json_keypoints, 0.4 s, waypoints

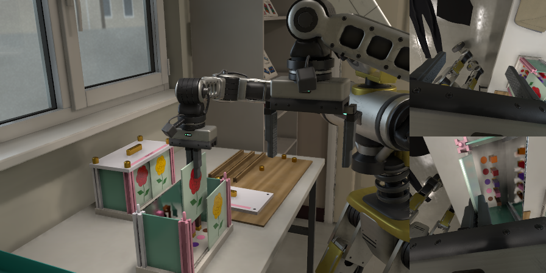R 487 -75 258, 0 0 -100, 79 -62 0, 3. L 380 301 413, 0 0 -100, 71 -71 0, 110. Base. Camera 686 859 626, -23 -93 -28, -97 25 -4
{"right": {"points": [487.3, -74.2, 378.3, 478.2, -67.4, 258.3, 496.6, -82.0, 258.4]}, "left": {"points": [380.0, 300.4, 533.3, 425.7, 254.8, 413.0, 333.6, 346.5, 413.5]}, "base": [0.0, 0.0, 0.000]}

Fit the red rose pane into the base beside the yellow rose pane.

{"right": {"points": [488.3, -72.0, 287.9, 481.0, -65.8, 167.8, 497.0, -78.4, 167.9]}, "left": {"points": [379.9, 300.4, 533.2, 425.6, 254.7, 413.0, 333.5, 346.4, 413.5]}}
